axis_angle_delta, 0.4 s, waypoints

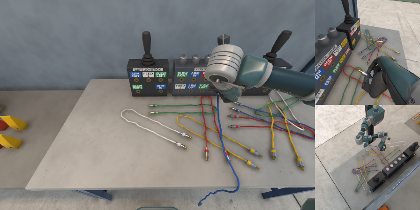R 506 -241 190, 50 12 -86, -6 -98 -17, 2, tips 20 35 106, 18 59 108, 6 46 62, -10 44 55, -23 42 50. Base. Head 0 47. Camera 133 -4 520, 68 0 -73, 0 -100 0

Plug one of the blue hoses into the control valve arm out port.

position: 0.2 0.2 -0.4; rotation: -0.82 0.56 0.09 0.1; gripper: 0.0; thumb: 0.1 1.4 -0.7; index: 0.3 -1.4 -0.8; middle: 0.0 0.0 -0.1; ring: 0.0 0.0 -0.1; little: 0.0 0.0 0.0
base: 0.0 0.0 0.0
